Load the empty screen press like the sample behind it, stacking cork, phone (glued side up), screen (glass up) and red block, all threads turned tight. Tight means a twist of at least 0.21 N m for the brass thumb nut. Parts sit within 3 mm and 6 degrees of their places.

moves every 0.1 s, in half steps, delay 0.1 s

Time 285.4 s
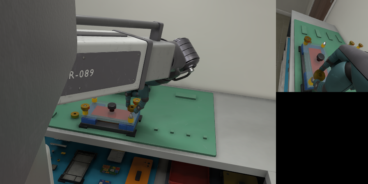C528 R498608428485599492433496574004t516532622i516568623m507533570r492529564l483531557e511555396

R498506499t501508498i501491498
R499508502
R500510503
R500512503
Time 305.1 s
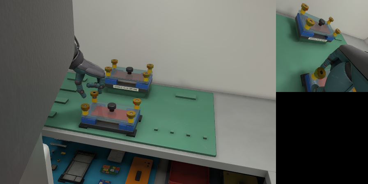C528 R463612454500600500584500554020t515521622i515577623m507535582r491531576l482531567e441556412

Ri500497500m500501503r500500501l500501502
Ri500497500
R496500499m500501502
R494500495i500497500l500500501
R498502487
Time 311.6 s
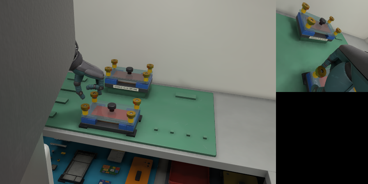C528 R462613453500600500584500554023t515520622i514580623m506537587r491531578l482532570e440557411

Ri501492499
R500500497i501492500
R503500490i501491500
R504500483i501490500
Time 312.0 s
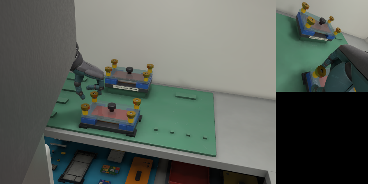C528 R462613453500600500584500554023t515520622i515579622m506537586r491531578l482532570e440557411

R498500477
R490500478i501489500
R482500482i501489500
R476500488i501488500
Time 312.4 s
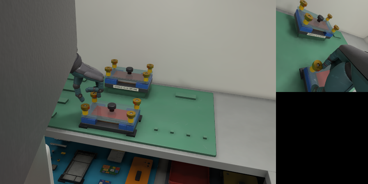C528 R462613449500600500584500554022t515520622i514579623m506537586r491531578l482532570e440557407

R472502499
R472502511i502494499
R482502518i500503500
R488500524i500507500
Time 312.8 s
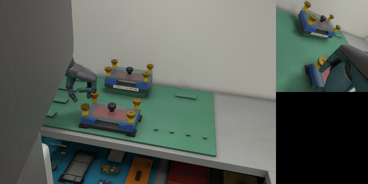C528 R456613449500600500584500554016t515520622i516566622m506537586r491531578l482532570e436557406

R495500527500500500500i499508500
R503502527
R513502522i499507500
R521500518i499509501
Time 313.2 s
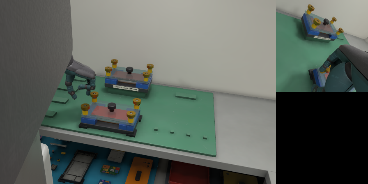C528 R455613454500600500584500554017t515520622i516568622m506537587r491531578l482532570e435557411

R528500511i499512501
R528502501i498512501
R526502488i498511500
R521500481
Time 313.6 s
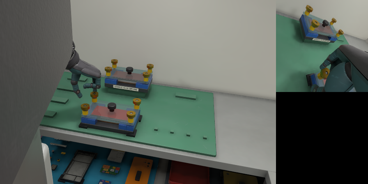C528 R460613456500600500584500554022t515520622i516578623m506537587r491531578l482532570e438557413

R515500479i498502500
R508500478i499498500
R500500479i500495500
R493502481i501493500
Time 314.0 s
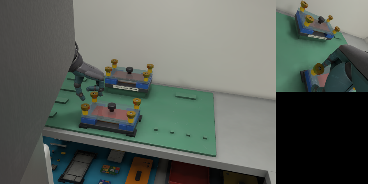C528 R462613451500600500584500554024t515520622i514582623m506537586r491531578l482532570e440557409

R485502484i501492500
R478500489i501492500
R474500499i501490500
R472502511i502490500
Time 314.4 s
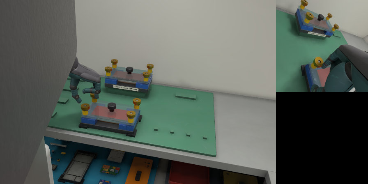C528 R459613447500600500585500553023t515520622i514579623m506537586r491531578l482532570e438557405

R476502522i502492500
R484502531
R495502530i501501500
R501500527i500504500
